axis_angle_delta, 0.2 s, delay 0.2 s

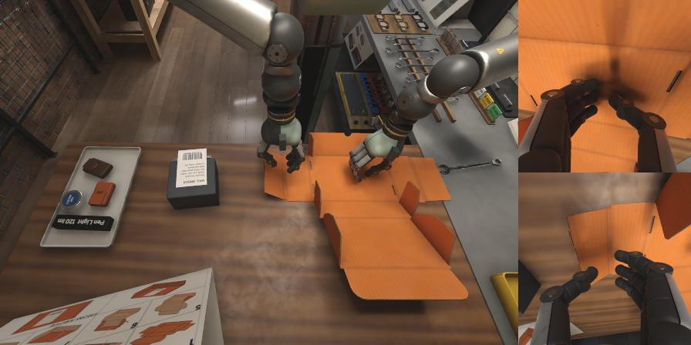R 465 -184 80, 15 7 -99, 3 100 8, 24, tips 0 -19 143, 23 23 146, 0 23 146, -23 22 146. L 471 61 21, 17 -16 -97, 8 99 -15, 14, tips 0 14 143, 23 -16 145, 0 -17 146, -23 -17 146. Base. Camera 814 -270 612, -52 4 -86, 6 100 2

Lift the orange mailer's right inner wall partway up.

right position: -0.4 -4.3 -1.7; rotation: 0.99 -0.03 0.13 19.1; gripper: 2.9; thumb: 0.0 -0.6 0.2; index: 0.0 0.0 0.0; middle: 0.0 0.0 0.0; ring: 0.0 0.0 0.0
left position: 0.0 -0.1 -0.5; rotation: 0.90 -0.30 0.31 0.2; gripper: 1.8; thumb: 0.0 0.4 0.2; index: 0.0 -0.2 0.1; middle: 0.0 0.0 0.0; ring: 0.0 0.0 0.0
base: 0.0 0.0 0.0
